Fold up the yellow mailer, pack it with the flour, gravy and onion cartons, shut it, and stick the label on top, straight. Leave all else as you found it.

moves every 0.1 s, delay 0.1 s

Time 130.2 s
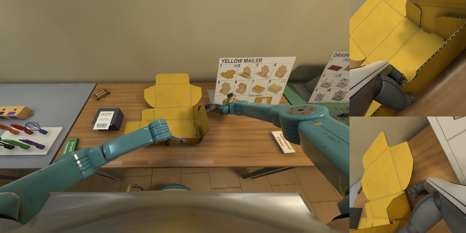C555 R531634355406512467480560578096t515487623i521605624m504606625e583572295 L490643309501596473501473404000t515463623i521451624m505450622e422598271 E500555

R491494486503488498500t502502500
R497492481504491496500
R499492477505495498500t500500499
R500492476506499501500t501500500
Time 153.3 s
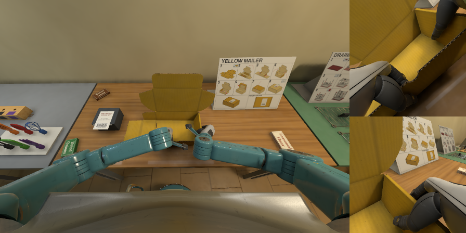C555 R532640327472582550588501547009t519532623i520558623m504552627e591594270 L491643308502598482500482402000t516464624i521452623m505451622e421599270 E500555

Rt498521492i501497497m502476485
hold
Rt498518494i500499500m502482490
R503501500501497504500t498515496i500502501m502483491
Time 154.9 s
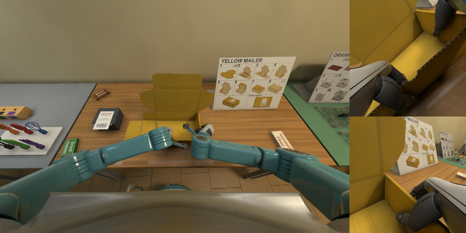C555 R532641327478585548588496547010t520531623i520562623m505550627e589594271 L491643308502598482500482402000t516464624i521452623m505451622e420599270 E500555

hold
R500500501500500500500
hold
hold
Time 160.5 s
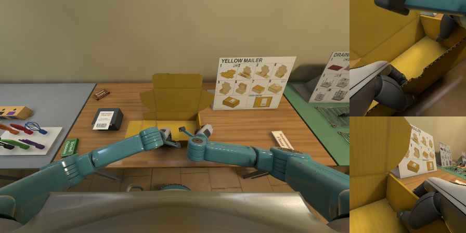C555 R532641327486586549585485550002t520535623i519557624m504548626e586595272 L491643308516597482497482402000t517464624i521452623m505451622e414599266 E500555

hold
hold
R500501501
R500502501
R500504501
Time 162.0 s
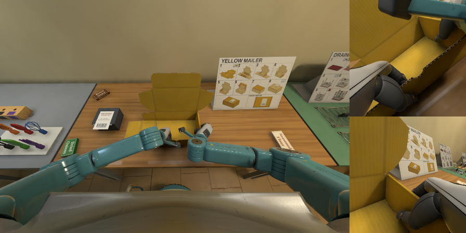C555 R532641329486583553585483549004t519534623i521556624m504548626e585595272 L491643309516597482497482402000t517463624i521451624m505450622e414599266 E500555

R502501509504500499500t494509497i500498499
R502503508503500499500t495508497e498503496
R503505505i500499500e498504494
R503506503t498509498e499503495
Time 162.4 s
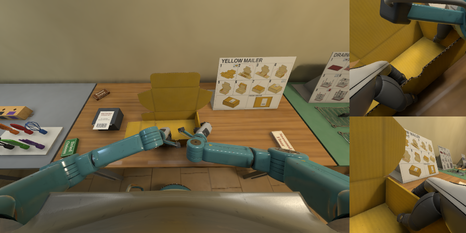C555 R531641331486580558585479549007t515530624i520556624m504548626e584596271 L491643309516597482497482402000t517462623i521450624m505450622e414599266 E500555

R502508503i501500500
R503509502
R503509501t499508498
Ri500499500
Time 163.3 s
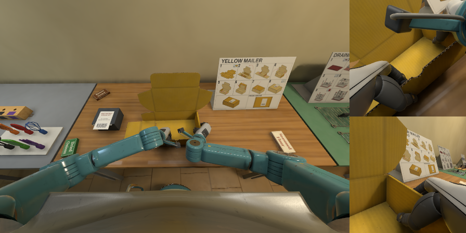C555 R531643332487580558585479548007t517531624i521558625m504549627e584597270 L491643309517597482497482402000t517462623i521450624m505450622e414599266 E500555

R500498505 L496513498493500501500t500485495i500507497m500501500
R500499510 L495513498493500501500t500488496i501505498m500501500
R500499513 L496513497t499490496i500504498
R500499514 Lt499491497i500505498m500501500
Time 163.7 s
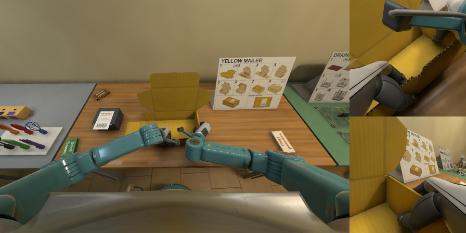C555 R531642334487580558585479549008t515530624i521557624m504549627e583597271 L491644309517596476497476403000t517462623i521448624m504449623e414599267 E500555

R501500514t501508498m500499499 Lt499493498i500504499
R501501513 Lm500500501
R501502509 Lt499494498
R502504506t501509498
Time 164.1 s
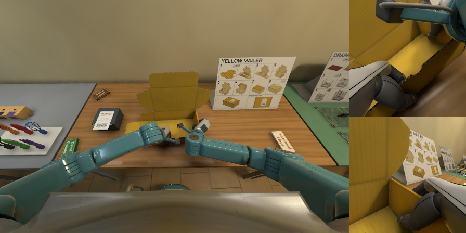C555 R530642338486580558585479549008t515530624i521557624m504548627e582596273 L491644309517596476497476403000t517462623i521448624m504449623e414599267 E500555

R502506504t502509498 Li499503499
R502508504
R502510504 Lt499495499
R502511504t499506498m500495497
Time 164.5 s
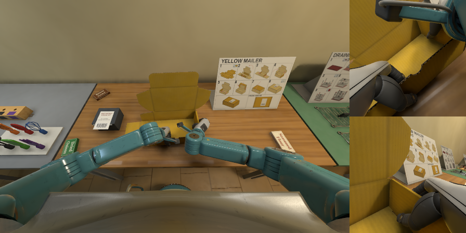C555 R530642338486581557585480549007t517531624i521557624m504548627e582596273 L491644310517595476497476403000t517462623i521448624m504449623e414599268 E500555

hold
hold
hold
R502505505e498499503
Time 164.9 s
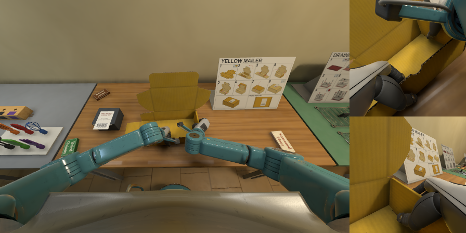C555 R530642338485582556585481550007t517531624i521557624m503548626e582596273 L491644310517595476497476403000t517462624i521448624m504449623e414599268 E500555

R502502504
R503500502502500500500
R503499498500498502500
R502498495498497504500
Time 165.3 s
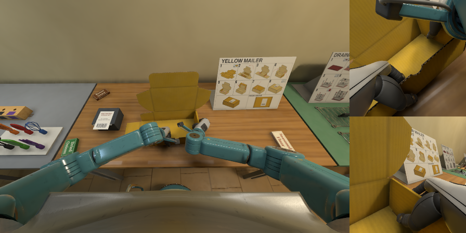C555 R531642338485581556585481550007t516530624i521557624m503547626e582596273 L491644309517595476497476403000t517463624i521448624m504449623e414599267 E500555

R502497493497497504500
R502496493497497504500
R502496492496496505500
R501496492496496506500
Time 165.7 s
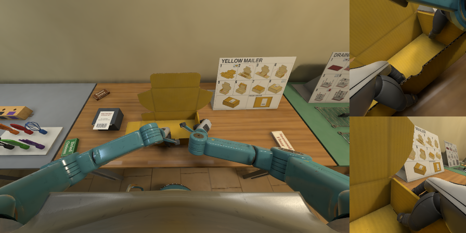C555 R531641334479583551584488554008t517532623i521560625m503550627e587595271 L491644308517596476497476403000t517464624i521449624m505450623e414599267 E500555

R501496492496496506500
Rt499504500i499494498m502492496
hold
hold
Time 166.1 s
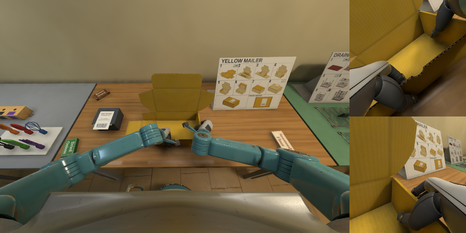C555 R531640333476584548583492555010t517532624i521562626m503552628e589594271 L491644308517596476497476403000t517464624i520450624m505450623e414599267 E500555

hold
R500499498500499500500t499505499i500491497m502489494 L496510499499499501500t499491497i500503499
R501500497500501498500t499511496i500487495m502486492 L496510498500499501500t500485494i500506497m500501500
R502500496500502496500t500514495i500486495m501486492 Lt500482493i500508496m500502500
R501501496500502496500t499514495m500486492 Lt501482493
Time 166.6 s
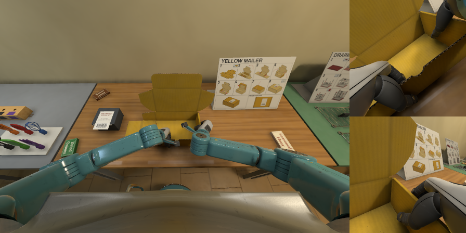C555 R532640332480585549584489553007t517533623i521559625m505551627e588595271 L491644308517596478497478402000t517464624i521450624m505450622e414599266 E500555

Rt498515495i499492497 L497509499498500501500
hold
R500502499t498516495m501492496 L497509499
R500503498
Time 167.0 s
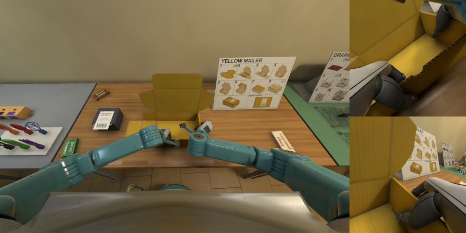C555 R532641332484585550585486551004t518533624i520557624m503547625e586596271 L491644308517596478497478402000t517464624i522451623m505451622e414599266 E500555

R500504498500500502500
R500505499
R501506499499499502500
R501508499499499502500t497515495m501491495
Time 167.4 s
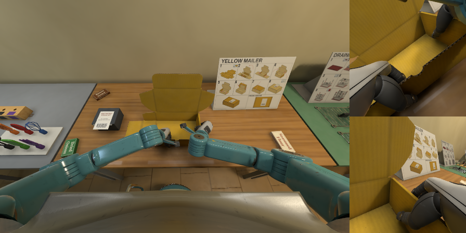C555 R532641332483585550585487551004t519533624i520557624m504547626e586596271 L491644308517596478497478403000t517464624i522451623m505451622e414599266 E500555

R501509499499499503500
R501510499e504499499
R501511499500499502500
R501512498500499503500t499515495m503493496
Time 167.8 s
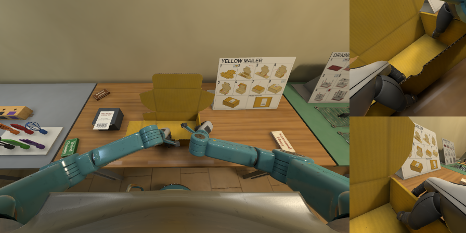C555 R532641332481585550586489551004t518534623i520557624m502547626e587596271 L491644308517596478497478403000t517464624i522451623m505451622e414599267 E500555

hold
R502512499
hold
R501511500
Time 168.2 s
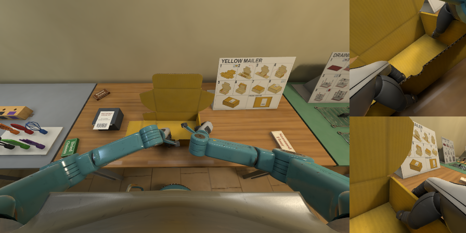C555 R532642332481585549586490550004t521534623i520557624m505549626e587596271 L491644308517596478497478402000t517464624i522451623m505451622e414599267 E500555

Rt497511496i500494498m500493496
R502510500501498504500t499504499i500498499m500497499
R503509499501498506500t500499500i500501500m500501500
R503508499502498507500t500499500i500501500m500501500
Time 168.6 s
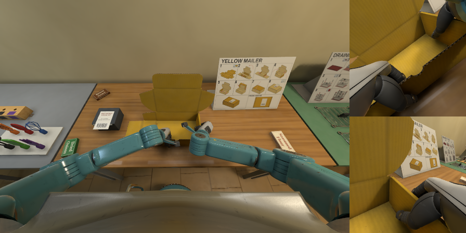C555 R532642332480585549586492550006t521534623i520558624m506550627e587595271 L491644308517596478497478403000t517464624i522451623m505451622e414599267 E500555

R504507498502498507500t499498500i500501500m500501500
R505506498501498507500t498498500i500502500m500501500
R506505498501498506500t496496500i500505500m500505499
R506506498502498505500t493496501i500507501m500511500
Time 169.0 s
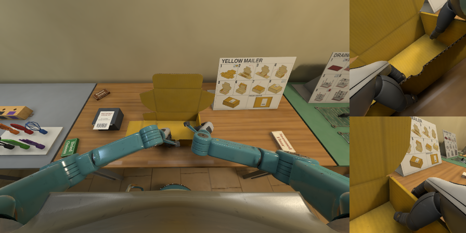C555 R532642331474584548587498549014t524529623i520561624m505554627e589595269 L491644308517596478497478403000t517464624i522451623m505451622e414599266 E500555

R506507498t491497501i501508501m499510497
Rt490498501i501503501m499509499
Rt490500500i501499500m499504499
R507508498t491502499i500497500
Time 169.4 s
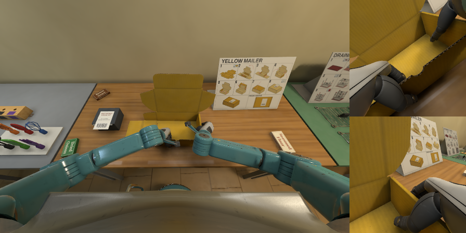C555 R532642331472583549587500550030t516522625i521567625m504566625e590595269 L491644308517596478497478403000t517464624i522451623m505451622e414599266 E500555

Rm500499500
Rt495504499
Rt498505499m499500500
R507508497t502513497i500494498m500498499
R506509497t503520495i499489497m500495498
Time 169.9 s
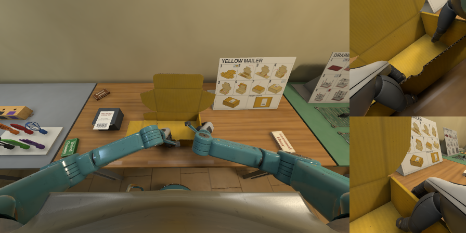C555 R532642331472583549587500550027t514524624i521565625m504565625e590595269 L491644308517596478497478403000t517464624i522451623m505451622e415599266 E500555

R505510498t502521494i499487496m500494498
R505511498t500515496m500496499
R504512498t499508498i500490497m500499500
R504513498t498503500i500492498m500501501
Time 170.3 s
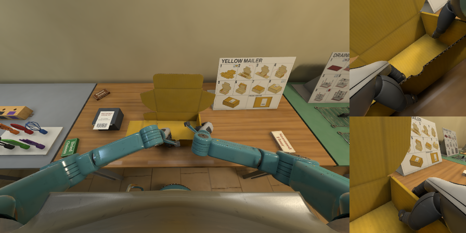C555 R532642331473583550587499549009t518538621i520563625m504559623e589596269 L491644308517596478497478402000t517464624i522451623m505451622e414599267 E500555

R504514498t498500500i500494498m500503501
Rt497497501i500496499m500503501
Rt497495502i500497500m500503501
Rt497495502i500498500m500503501
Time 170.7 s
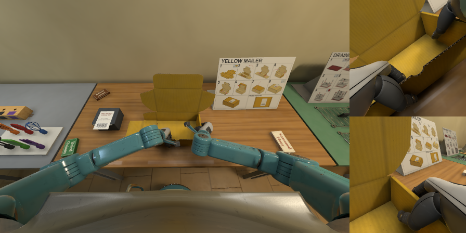C555 R531642331473583549587499549015t518533622i521564625m504562624e589596269 L491644308517596478497478402000t517464624i522451623m505451622e414599267 E500555

Rt497496501i500498500
R504512498t498499500i500499499
R505508498t500502500i500499500m500499500
R506504498i500501500
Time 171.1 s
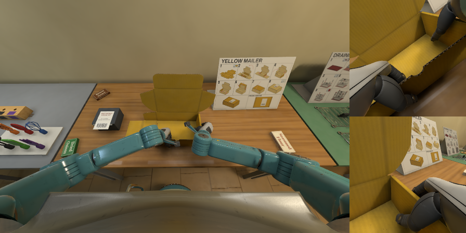C555 R532642331472583548587500550021t519529624i521565625m504564625e589596269 L491644308517596478497478403000t517464624i522451623m505451622e414599267 E500555

R506501499t500501499m500500499
R505498499t499500499i500502500m500502500e509496499
R505492497t499499499i500502500m500503500
R505486494t498495500i500506500m500507500
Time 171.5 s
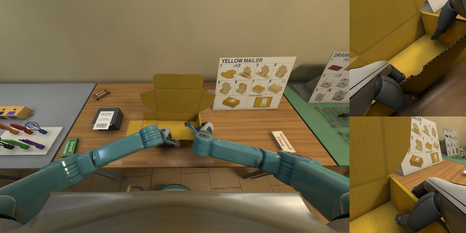C555 R532640330472583549587499550023t519528623i521567625m504565625e591595269 L491644308517596478497478403000t517464624i522451623m505451622e414599266 E500555

R504477493t496487501i500510500m500512501
R503470494500499502500t496479501i500514500m500516501
R504466495498500503500t497480501i500517500m500518501e511490505
R507467494495502506500t499483500i500517500m500518500e512488505
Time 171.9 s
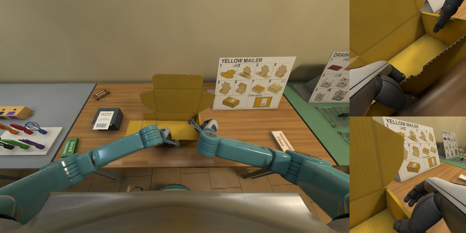C555 R534628327470582549586502550058t515509624i521582626m504582626e595592269 L491644308517596478497478403000t517464624i522451623m505451622e414599266 E500555

R510473495492504509500
R513479497489505512500
R514483498487505514500
R514484498487505515500
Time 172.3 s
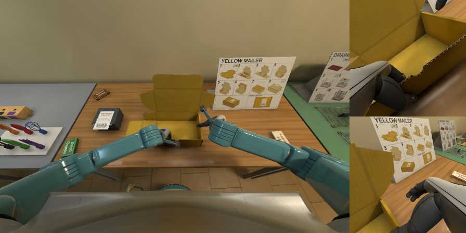C555 R538619325461583541588520544079t515500624i521594626m504594625e599589269 L491644308517596478497478403000t517464624i522451623m505451622e414599266 E500555

R514484498488505515500
R515484498488506514500
R515484497487506514500
R514484497487505514500e516487495
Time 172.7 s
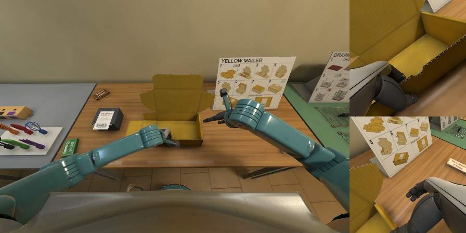C555 R544612324446579530584546531080t515499624i521594626m504594625e607584266 L491644308517596478497478403000t517464624i522451623m505451622e414599266 E500555

R514485498487505514500e515486495
R513485499487506514500
R511486501487506514500
R509486503488505514500
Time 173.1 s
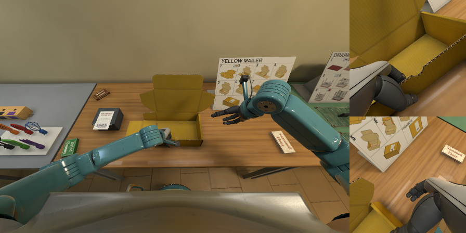C555 R549605322432571521574566513080t515499624i521594626m504594625e613579264 L491644308517596478497478403000t517464624i522451623m505451622e414599266 E500555

R506487507488505514500
R503488511487505515500
R499490515487505515500e495497512
R497491518488506514500e497493514
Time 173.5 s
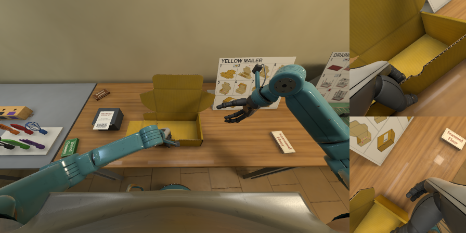C555 R551598326418556514555583492080t515499624i521594626m504594625e613577266 L491644308517596478497478403000t517464624i522451623m505451622e414599266 E500555

R495491520488506514500e494494516
R494491520488506514500
R494491520487505514500
R494492521487505514500e491494517
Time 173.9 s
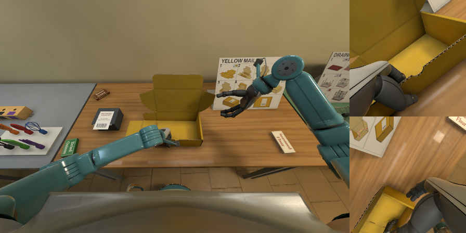C555 R548593334409540512536589472080t515499624i521594626m504594625e609576273 L491644308517596478497478403000t517464624i522451623m505451622e414599266 E500555

R493491521488506514500e492493516
R494491520488506514500
R493492520488506514500
R492492520488506514500
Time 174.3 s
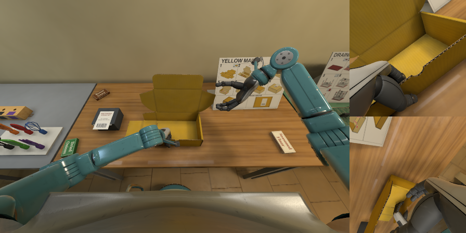C555 R546589342404525513517588455080t515499624i521594626m504594625e606574279 L491644308517596478497478403000t517464624i522451623m505451622e414599266 E500555

R487493518489505512500
R480495516491504510500
R472498511495503506500
R467501506
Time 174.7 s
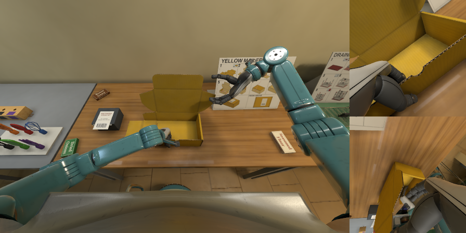C555 R537586349402511517499581442080t515499624i521594626m504594625e596575286 L491644308517596478497478403000t517464624i522451623m505451622e414599266 E500555

R465502503 L496509499
R467502502
R479502502
hold
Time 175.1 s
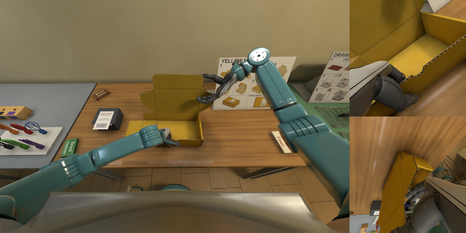C555 R525586350402511518498581442080t515499624i521594626m504594625e591576288 L491644308517596478497478403000t517464624i522451623m505451622e414599266 E500555

hold
hold
R500501497507499498500
R501502492515499496500
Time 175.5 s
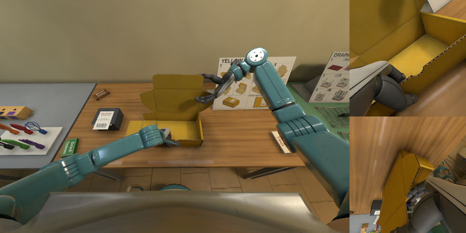C555 R524586350402511518499582443080t515499624i521594626m504594625e590576289 L491644308517596478497478403000t517464624i522451623m505451622e414599266 E500555

R501502490518499496500
R501502491517499496500
R501502491517498495500
R502502491518498495500
